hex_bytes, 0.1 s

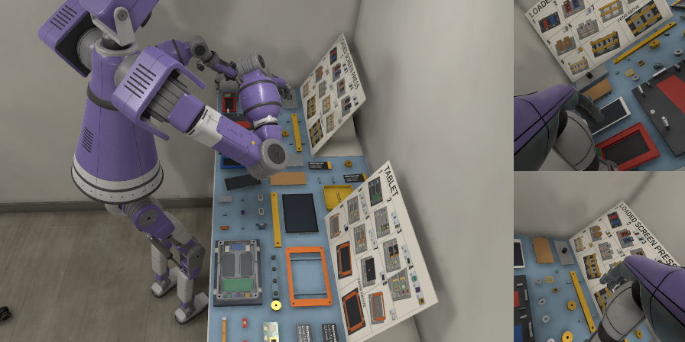R 48 893 1143, 0 100 0, 71 0 70, 96, tips 15 -12 123, 21 106 124, 4 106 125, -13 107 122. L -113 1037 1405, -1 100 0, -99 -1 -13, 62, tips 15 -10 124, 24 -85 126, 6 -88 125, -10 -41 65. Base. Camera 1112, 0 74 68, 100 0 0

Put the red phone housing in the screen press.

8008008008008008000008008008008008008008008008008008008007F38048607EB7FB8544E5800800800800800800800800800800800800800800800
